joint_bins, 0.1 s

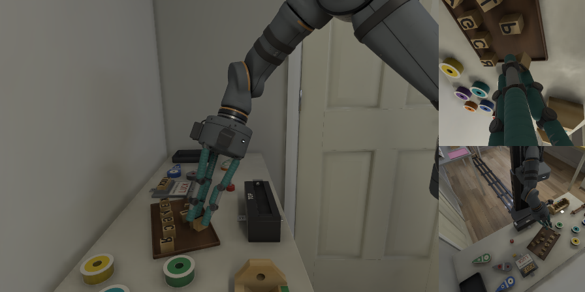R joints 23 3 31 101 22 58 -33, 620 -118 61, 28 38 -88, -50 -73 -47, 21. Torso joints 665. Base. Camera 459 311 320, 24 -94 -25, -97 -24 -4

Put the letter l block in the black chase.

127 133 114 143 132 121 137 31 128 128 128 128
